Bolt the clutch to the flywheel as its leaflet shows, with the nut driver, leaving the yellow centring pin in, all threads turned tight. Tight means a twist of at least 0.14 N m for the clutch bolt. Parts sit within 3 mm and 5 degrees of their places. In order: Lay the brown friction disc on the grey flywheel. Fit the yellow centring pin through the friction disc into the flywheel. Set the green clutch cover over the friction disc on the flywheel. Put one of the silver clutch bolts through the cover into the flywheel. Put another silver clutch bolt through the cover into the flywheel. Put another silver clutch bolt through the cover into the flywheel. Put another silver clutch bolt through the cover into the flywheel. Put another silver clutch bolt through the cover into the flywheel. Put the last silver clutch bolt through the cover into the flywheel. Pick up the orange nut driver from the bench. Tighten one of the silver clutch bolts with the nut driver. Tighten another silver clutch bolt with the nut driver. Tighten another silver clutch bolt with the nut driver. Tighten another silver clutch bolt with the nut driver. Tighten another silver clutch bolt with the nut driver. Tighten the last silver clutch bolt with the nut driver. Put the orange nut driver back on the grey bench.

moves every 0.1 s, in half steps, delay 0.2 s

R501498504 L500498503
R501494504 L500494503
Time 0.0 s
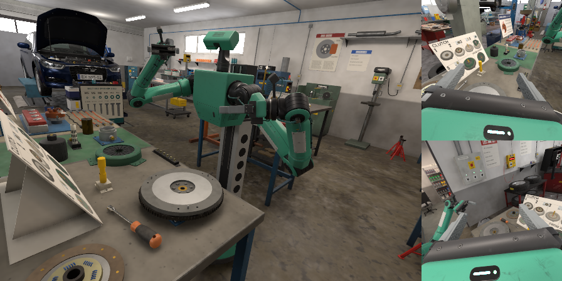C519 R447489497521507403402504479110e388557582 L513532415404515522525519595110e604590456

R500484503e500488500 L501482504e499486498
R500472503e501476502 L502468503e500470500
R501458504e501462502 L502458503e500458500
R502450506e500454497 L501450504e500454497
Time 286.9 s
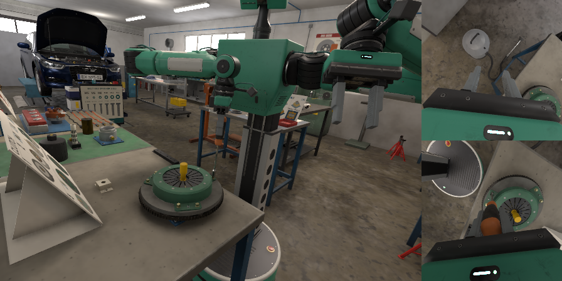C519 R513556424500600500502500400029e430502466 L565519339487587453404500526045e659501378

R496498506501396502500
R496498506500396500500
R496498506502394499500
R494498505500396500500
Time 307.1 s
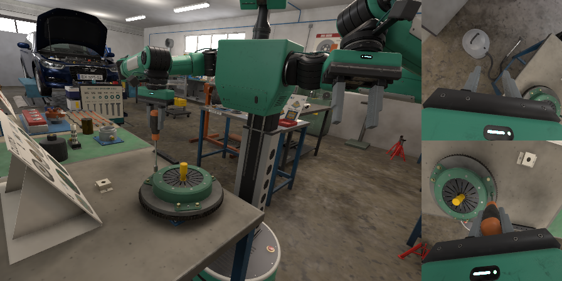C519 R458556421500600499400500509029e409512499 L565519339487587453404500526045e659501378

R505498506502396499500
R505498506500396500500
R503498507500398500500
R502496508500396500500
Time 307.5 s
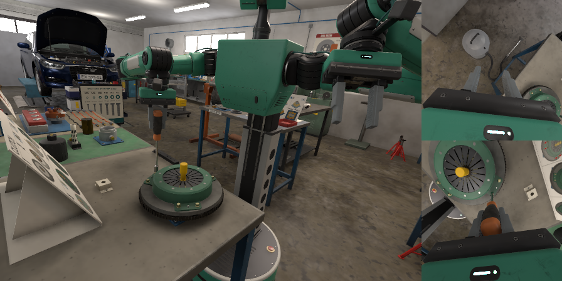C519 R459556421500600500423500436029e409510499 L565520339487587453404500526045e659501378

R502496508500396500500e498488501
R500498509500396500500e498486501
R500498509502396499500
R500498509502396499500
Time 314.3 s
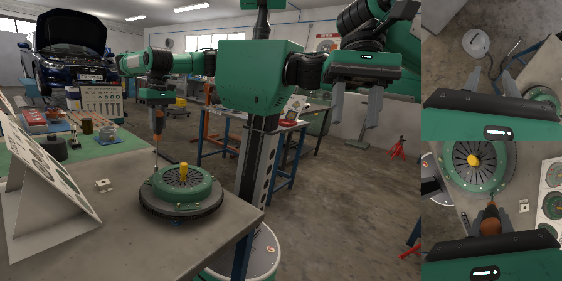C519 R460556422500600500445500417029e409507499 L565519339487587453404500526045e659501378

R500498509502396499500
R500498509502396499500
R497498508500396500500
R495496509500396500500
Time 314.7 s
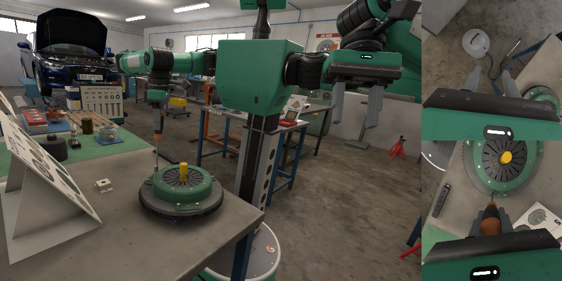C519 R460556423501600501529500404029e408506500 L565519339487587453404500526045e659501378

R494496507500398500500
R494498505500398500500
R494498505501400502500
R495498504501416502500
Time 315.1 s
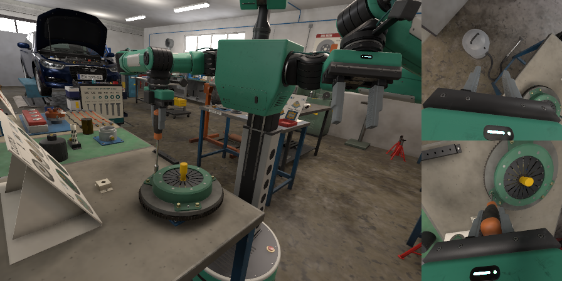C519 R459556424501600500583500444029e408505501 L565519339487587453404500526045e659501378

R497498503500440500500
R497500503500468500500
R497504503
R499508503
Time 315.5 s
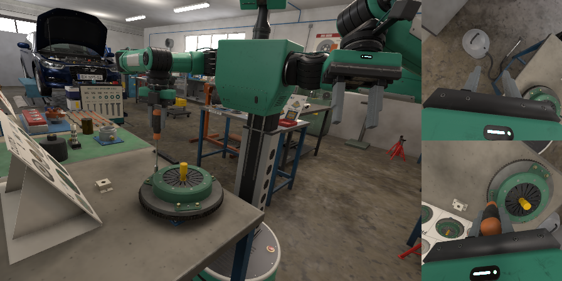C519 R458556424500600501600500496029e408504501 L565519339487587453404500526045e659501378

R501510502500500500500
R501506502
hold
R500498504
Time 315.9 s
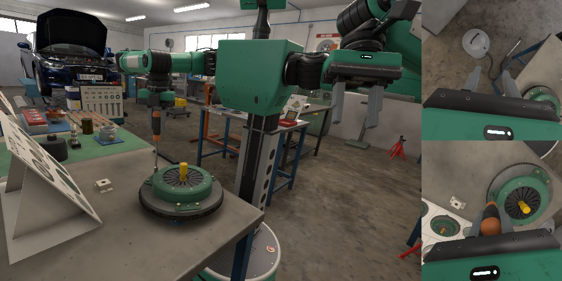C519 R458558424500600501600500498029e408505501 L565519339487587453404500526045e659501378

hold
R499498503500508500500
R503498503500546500500e502496495
R505498502498586501500
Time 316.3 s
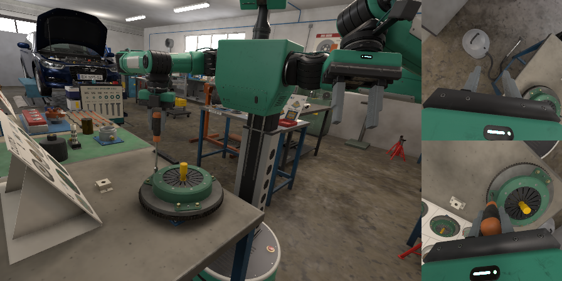C519 R458558424500600501600500495029e408505501 L565519339487587453404500526045e659501378

R505498502498604501500
R504498500497608499500
R504498500497608499500
R505498497497606499500
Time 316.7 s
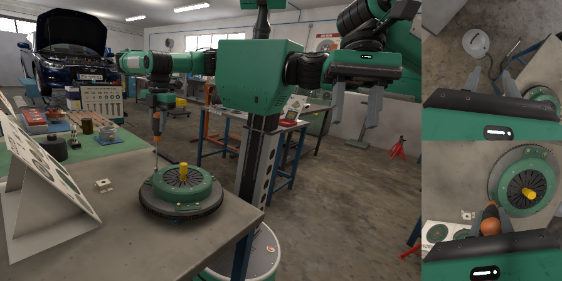C519 R459558424500600501579501438029e408506501 L565520339487587453404500526045e659501378

R505498497500608500500
R503498497499608498500
R501498497497608499500
R501498497497608499500
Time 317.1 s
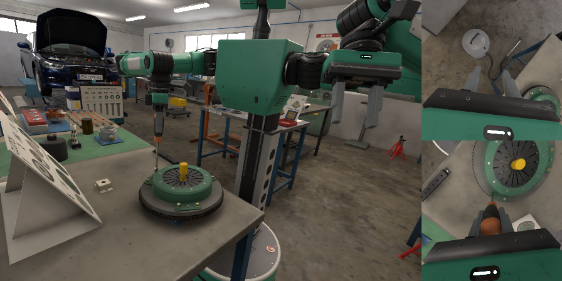C519 R460558423500600501499501400029e409508499 L565520339487587453404500526045e659501378

R500498496497608499500
R498498496497608499500e501502497
R497498497497608499500
R495498498497608499500
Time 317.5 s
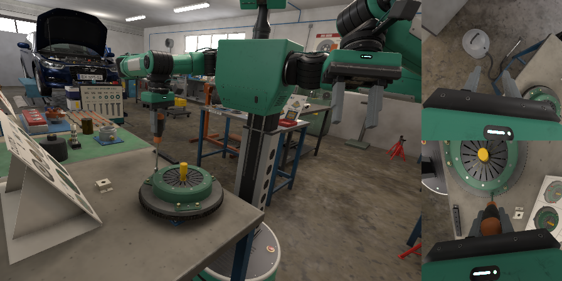C519 R459558422500600501434500425029e409509498 L565519339487587453404500526045e659501378

R496498500497608499500
R494498501496608500500
R495498503496606500500
R495498503496608500500
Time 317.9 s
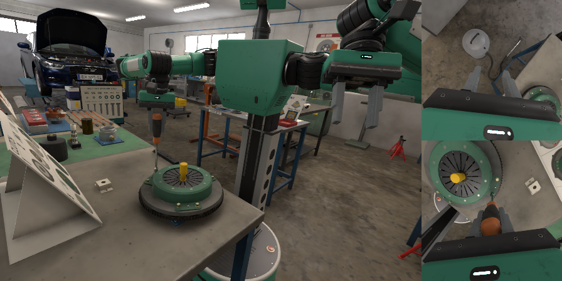C519 R458558421500600501400500496029e410511499 L565519339487587453404500526045e659501378

R495498503497608499500
R495498504497608499500
R496498506496606500500
R497498508496608500500
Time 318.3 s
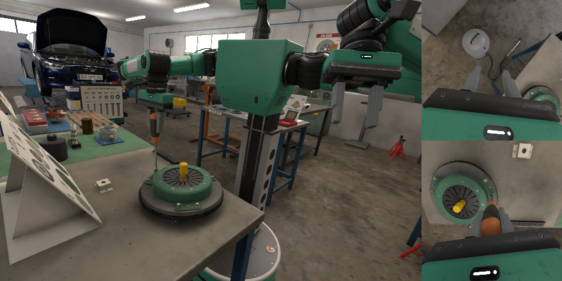C519 R457558421500600501436499577029e410514499 L565519339487587453404500526045e659501378

R497498508496610500500
R499498507497608499500
R499498507498608501500
R502498508498602501500
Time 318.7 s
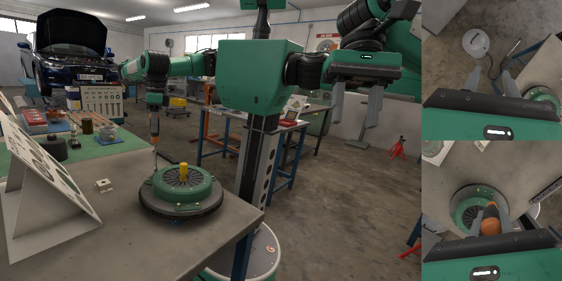C519 R456558423499600501502499600029e410518501 L565519339487587453404500526045e659501378

R501494506498562501500
R500490504498522501500
R499486503
R499486503498492501500
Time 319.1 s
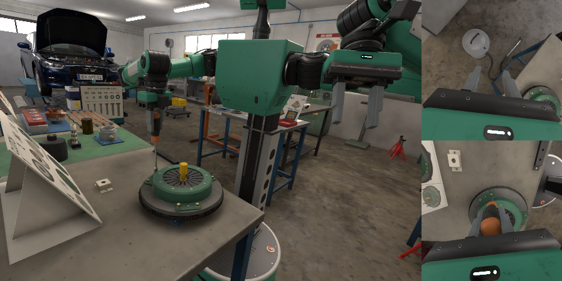C519 R456557423499600501557500582029e410519501 L565519339487587453404500526045e659501378

R500490500500456500500
R499496498500418500500
R501498497500400500500
R501498497500396500500
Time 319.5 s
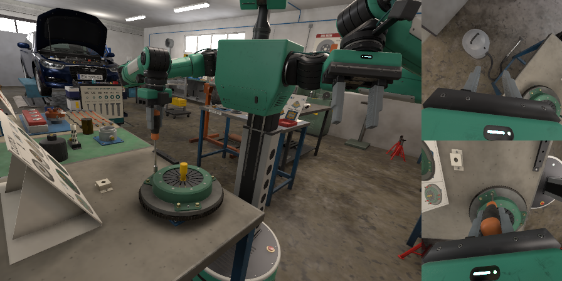C519 R456556423499600500537500593029e410517500 L565519339487587453404500526045e659501378

R501498497500396500500
R501498497500396500500
R504498498500396500500
R504498500500396500500
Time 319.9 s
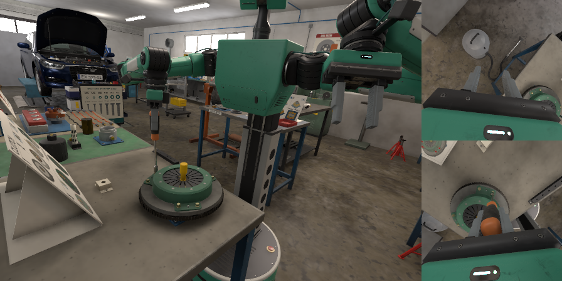C519 R457556422499600500462500592029e410515500 L565519339487587453404500526045e659501378

R504498500500396500500
R507498501500396500500
R507498501500396500500
R506496504500396500500e498482496
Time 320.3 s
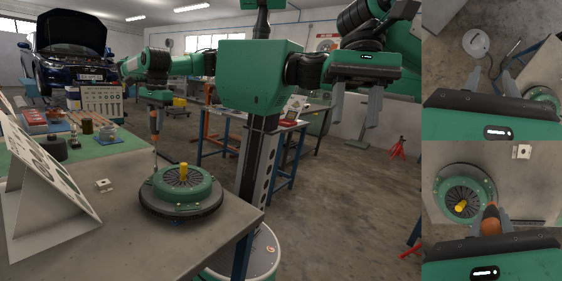C519 R458556421500600499407500538029e410513499 L565519339487587453404500526045e659501378

R504496505502396499500
R505498506502396499500
R505498506500396500500
R503498507500396500500
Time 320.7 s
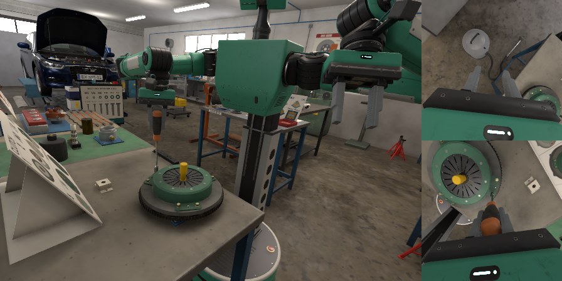C519 R459556421501600500412501453029e409510498 L565519339487587453404500526045e659501378

R502498510500398500500
R502498510500396500500
R501498511500396500500
R500496509502396499500
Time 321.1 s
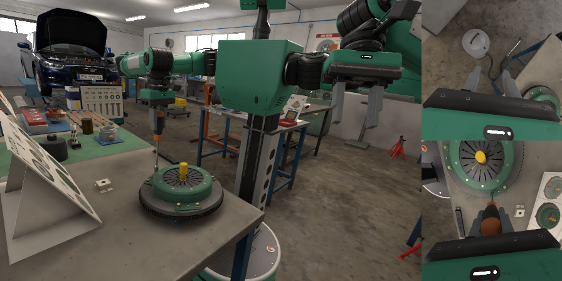C519 R460556422500600500461500408029e409508499 L565519339487587453404500526045e659501378

R499496507502398499500
R497498508500396500500
R495498509500396500500
R495498509501396502500
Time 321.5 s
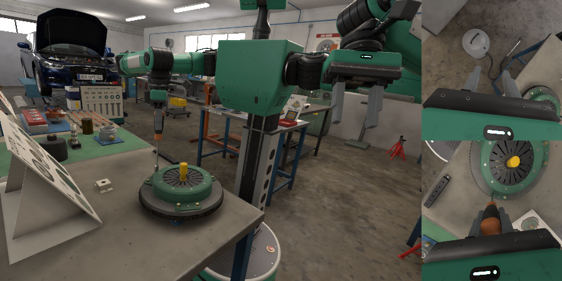C519 R460556423501600501538500407029e408507500 L565519339487587453404500526045e659501378

R494498507501394502500
R494498505500400500500
R495498504502418499500
R495498504500440500500
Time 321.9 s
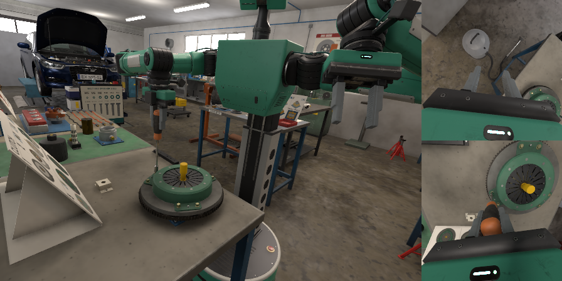C519 R459556424500600501592500461029e408506501 L565519339487587453404500526045e659501378

R496500502500468500500
R499504503
R501508502
R501510502
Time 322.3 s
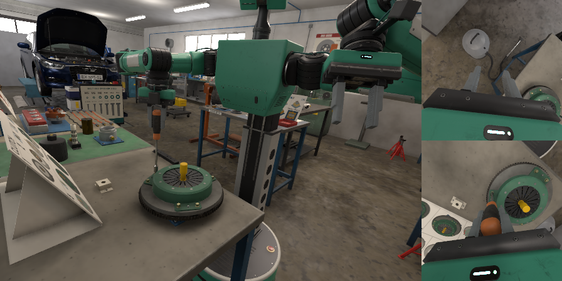C519 R458556424500600501600500498029e408505501 L565519339487587453404500526045e659501378

R500506504
R500502504
hold
hold
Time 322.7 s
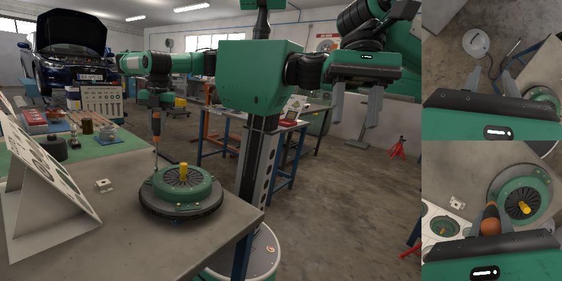C519 R458558424500600501600500497029e408506501 L565519339487587453404500526045e659501378

R503498503500542500500e502496495
R505498502498586501500
R505498502498602501500
R504498500497602499500
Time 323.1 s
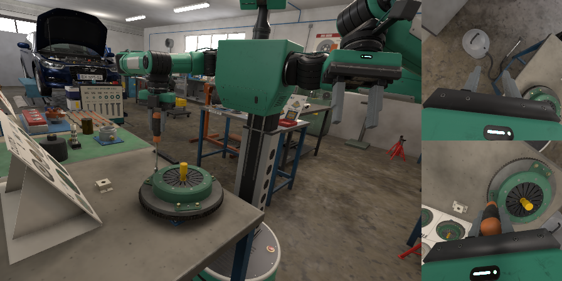C519 R459558424500600501590501457029e408506501 L565519339487587453404500526045e659501378

R504498500499604498500
R505498497499604498500
R505498497500604500500
R505498496497602499500
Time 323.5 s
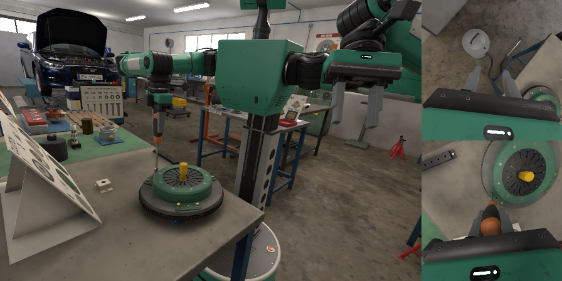C519 R459558424500600501543501410029e408508500 L565519339487587453404500526045e659501378

R503498497497602499500
R501496497497604499500
R498496496497604499500
R498498496497604499500
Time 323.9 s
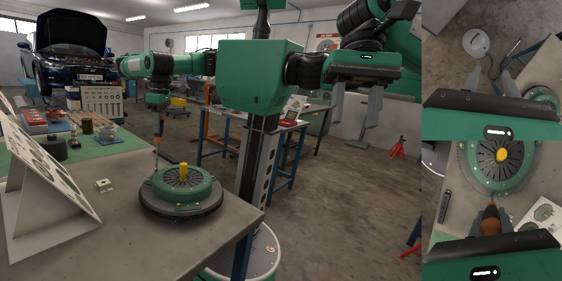C519 R460558422500600501459501409029e409510499 L565519339487587453404500526045e659501378

R498498496497604499500
R497498497497602499500
R495498498497604497500
R496498500496604500500e498504505
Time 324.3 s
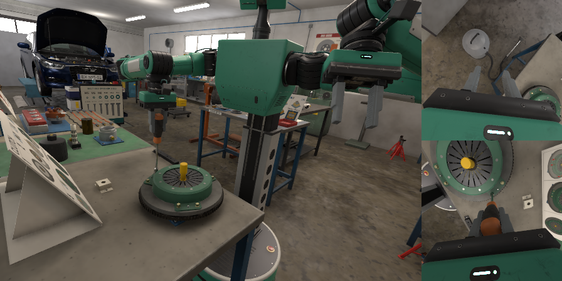C519 R459558421500600501410500456029e410513498 L565519339487587453404500527045e659501378

R496498502496602500500
R495498503496604500500
R495498503497604499500
R493498503497602499500
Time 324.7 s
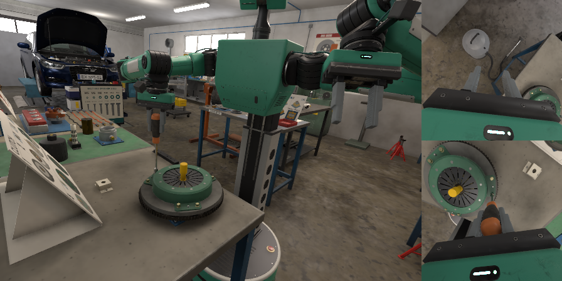C519 R458558421499600500405499532029e410514499 L565519339487587453404500526045e659501378

R494498505496602500500
R496498506496604500500
R497498508496604502500
R497498508496600502500
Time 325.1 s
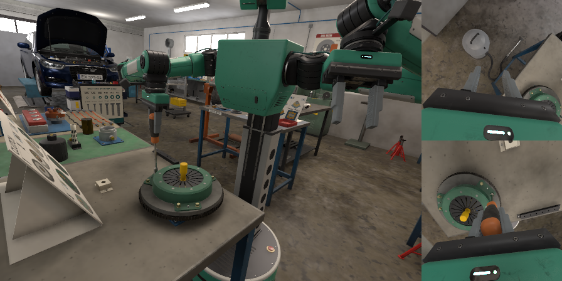C519 R456558422500600501455499589029e410517500 L565519339487587453404500526045e659501378

R496498506497590499500e494486507
R498498505497574499500
R498498505498556501500
R500498504498540501500
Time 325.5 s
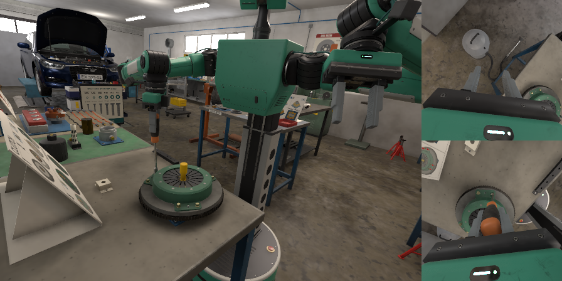C519 R456558423499600501522500598029e410516501 L565519339487587453404500526045e659501378

R499498503498524501500
hold
hold
R496496502497500499500
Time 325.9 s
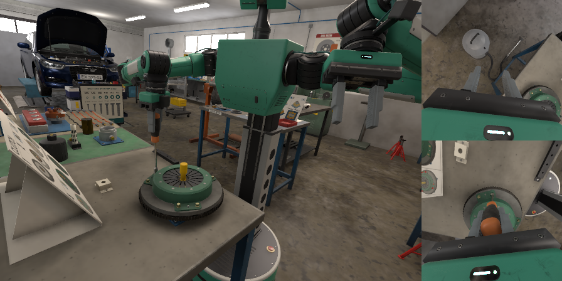C519 R456558423499600501534500594029e410517501 L565519339487587453404500526045e659501378

R496492502497496499500
R499484503
R501476502498492501500
R500464500498456501500
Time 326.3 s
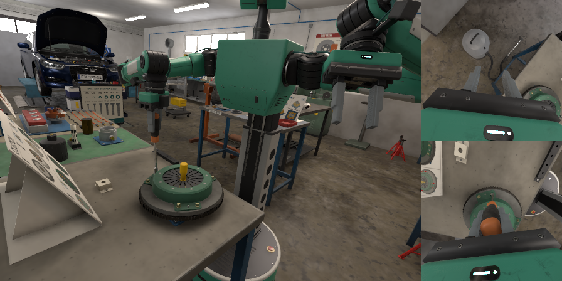C519 R456558423500600501532499595029e410517501 L564520338487587453404500526045e659501378

R503468496500414500500
R508468488500398500500e503470479
R513472476500394500500e509470467
R522476466500394500500
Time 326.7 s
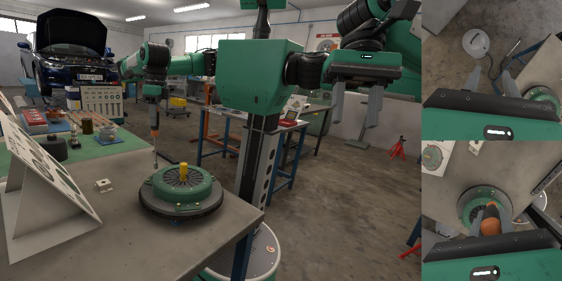C519 R457551421500600500480500598029e410511499 L565519339487587453404500526045e659501378

R530480460500394500500
R534488455500396500500
R535494453500396500500
R538496449500394500500
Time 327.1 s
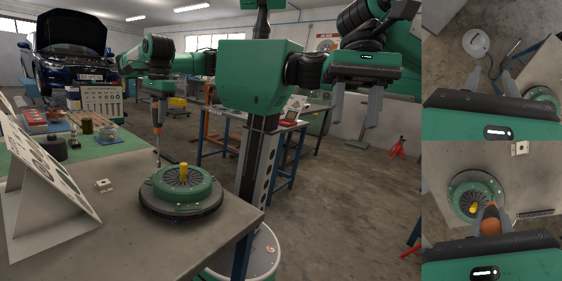C519 R464547411500600500411500546029e414507489 L565520339487587453404500526045e659501378

R538498449500394500500
R539498451497394499500
R538498454497394499500
R537496456500394500500
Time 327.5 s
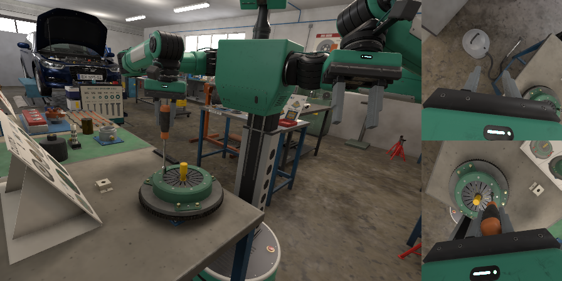C519 R471547400500600500402500479029e421505477 L565520338487587453404500526045e659501378

R537496456500394500500
R537498456500394500500
R535498457500394500500
R532498459500394500500
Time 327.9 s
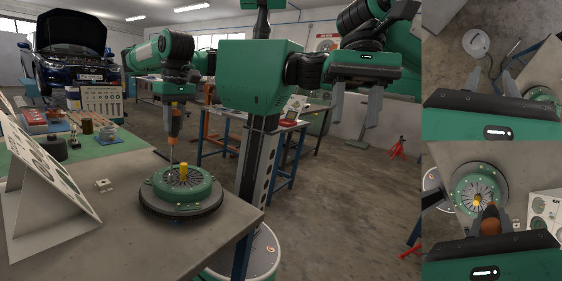C519 R480547389500600500456501410029e429502467 L565520339487587453404500526045e659501378

R529498462500394500500
R522504472500394500500
R515510480500394500500
R506516489500394500500
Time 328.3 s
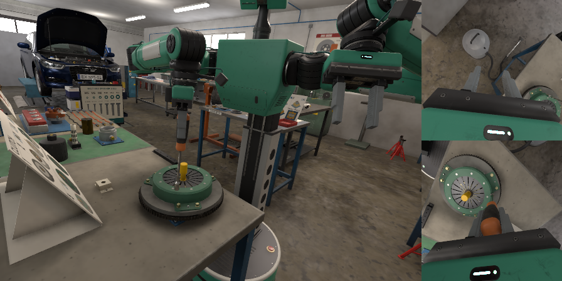C519 R486549380500600501534501406029e437500460 L565520339487587453404500526045e659501378

R503516497500400500500
R498516501500418500500
R497512503500440500500
R497510503500468500500
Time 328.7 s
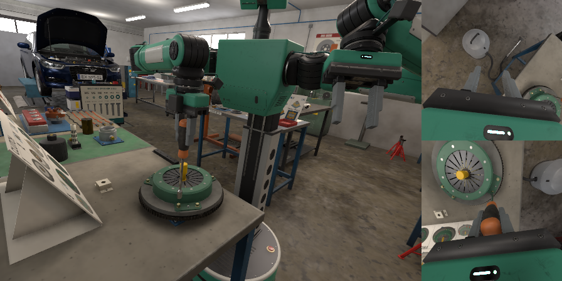C519 R486552379500600501582500443029e439501458 L565519339487587453404500526045e659501378

R500508504
R502506504500498500500
R500504504
R499500503
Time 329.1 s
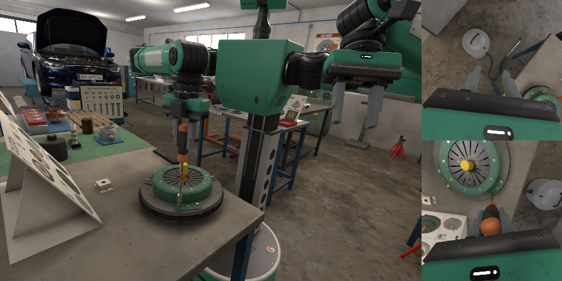C519 R486554379500600501590500456029e439502458 L565519339487587453404500526045e659501378

R499498503
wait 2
R500500504
R497504503
R497510503
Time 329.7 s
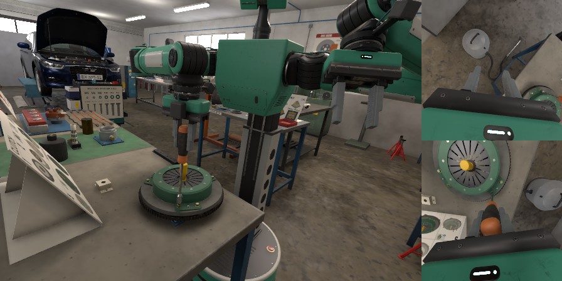C519 R486555379500600501590500456029e439502458 L565519339487587453404500526045e659501378

R499510503
R500506504
hold
hold
